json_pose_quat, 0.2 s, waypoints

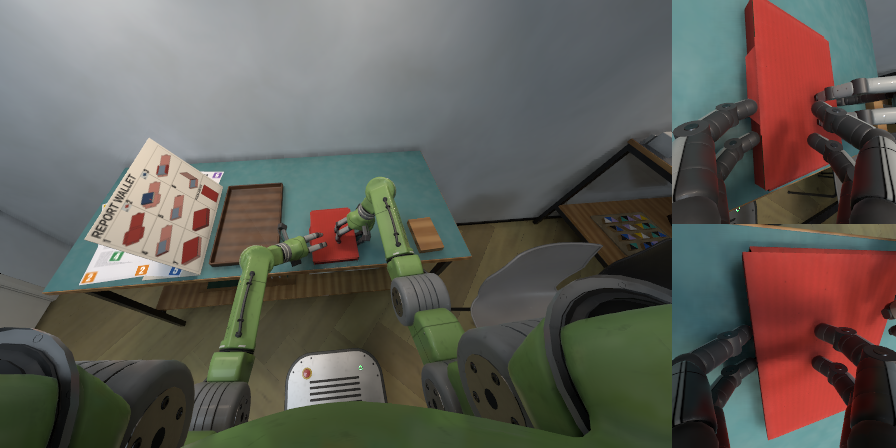R 533 -90 28, -1 33 -94, -2 94 33, 58, tips 19 -37 147, 18 37 147, -18 37 147, -18 -37 146. L 508 34 49, 53 -57 -63, -9 -78 62, 51, tips 18 33 147, 18 -33 147, -18 -33 147, -18 33 147. Base. Head -5 55. Camera 103 -5 737, 57 -5 -82, -9 -100 0
{"right": {"position": [0.533, -0.090, 0.028], "rotation": [0.001, 0.012, -0.986, -0.167], "gripper": 0.058, "thumb": [0.019, -0.037, 0.147], "index": [0.018, 0.037, 0.147], "middle": [-0.018, 0.037, 0.147], "ring": [-0.018, -0.037, 0.146]}, "left": {"position": [0.508, 0.034, 0.049], "rotation": [0.330, 0.901, 0.052, 0.277], "gripper": 0.051, "thumb": [0.018, 0.033, 0.147], "index": [0.018, -0.033, 0.147], "middle": [-0.018, -0.033, 0.147], "ring": [-0.018, 0.033, 0.147]}, "base": [0.000, 0.000, 0.000], "head": [-0.088, 0.959]}

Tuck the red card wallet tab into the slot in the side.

{"right": {"position": [0.532, -0.091, 0.024], "rotation": [0.001, 0.011, -0.986, -0.167], "gripper": 0.056, "index": [0.018, 0.035, 0.147], "middle": [-0.018, 0.034, 0.147], "ring": [-0.018, -0.037, 0.147]}, "left": {"position": [0.512, 0.034, 0.049], "rotation": [0.340, 0.907, 0.070, 0.239], "gripper": 0.050, "index": [0.018, -0.033, 0.146], "middle": [-0.018, -0.029, 0.147]}, "head": [-0.090, 0.959]}
